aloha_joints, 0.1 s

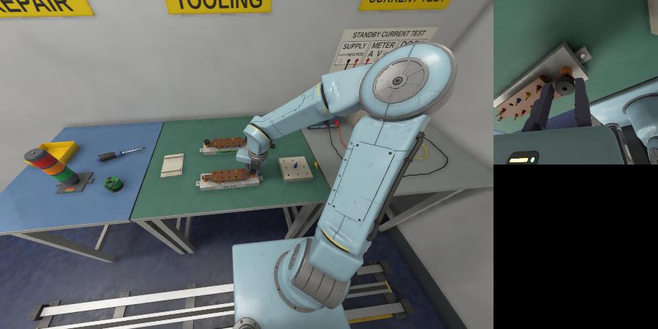R joints 36 28 64 128 -50 52 -118, 414 98 66, 0 0 -100, -38 -92 0, 33. Torso joints 352. Base. Camera 17 177 585, 64 -6 -77, -10 -100 0
[0.621, 0.481, 1.121, 2.237, -0.872, 0.916, -2.064, 0.46, 0.352, 0.000, 0.000, 0.000]

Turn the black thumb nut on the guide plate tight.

[0.666, 0.554, 1.204, 2.215, -0.978, 0.989, -2.500, 0.46, 0.352, 0.000, 0.000, 0.000]
